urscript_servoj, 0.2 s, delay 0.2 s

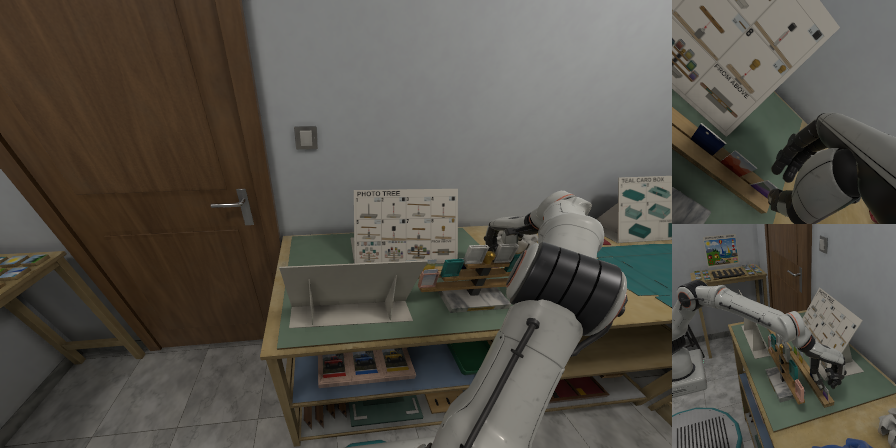R joints 49 36 65 12 58 -79, 620 -516 94, -1 -17 -99, 100 -2 -1, 19, tips 21 46 176, 34 87 178, 9 87 178, -14 57 94, -30 55 85. Torso joints 387. Base. Camera 31 146 636, 84 -8 -53, -9 -100 0
servoj([0.8532, 0.6293, 1.1422, 0.2118, 1.0083, -1.3806])
rq_move(219)
set_thumb([0.021, 0.046, 0.176])
set_index([0.034, 0.087, 0.178])
set_middle([0.009, 0.087, 0.178])
set_ring([-0.014, 0.057, 0.094])
set_little([-0.030, 0.055, 0.085])
set_torso([0.387])
set_base([0.000, 0.000, 0.0000])

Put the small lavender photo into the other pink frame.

servoj([0.8509, 0.6277, 1.1681, 0.2295, 0.9803, -1.3860])
rq_move(247)
set_thumb([0.021, 0.054, 0.176])
set_index([0.034, 0.078, 0.178])
set_middle([0.009, 0.078, 0.178])
set_ring([-0.014, 0.057, 0.093])
set_little([-0.030, 0.055, 0.084])
